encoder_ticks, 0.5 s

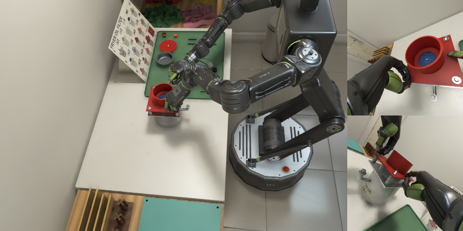R joints 54 23 -81 84 -3 -18 65, 570 66 875, 41 41 -81, 58 57 58, 0, tips 33 78 94, 29 110 122, 6 40 64, -10 38 58, -22 38 55. L joints 102 42 -122 105 53 -70 105, 534 237 926, 0 1 -100, -87 -49 0, 19, tips 16 -30 124, 23 -64 125, 5 -65 124, -10 -40 63, -21 -39 56. Torso joints 447. Base. Camera 331 1073 2087, 15 -56 -82, -99 -12 -9
2661,2315,1125,3008,2009,1846,2790,0,33,78,94,29,110,122,6,40,64,-10,38,58,-22,38,55,3210,2521,660,3242,2653,1250,3245,19,16,-30,124,23,-64,125,5,-65,124,-10,-40,63,-21,-39,56,447,0,0,2048

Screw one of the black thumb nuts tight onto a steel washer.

2668,2314,1114,3004,2019,1841,2788,0,34,78,94,29,101,124,6,40,64,-10,38,59,-22,38,54,3183,2462,697,3185,2719,1122,3391,27,16,-27,124,23,-67,125,6,-68,124,-10,-40,65,-21,-39,59,446,0,0,2048
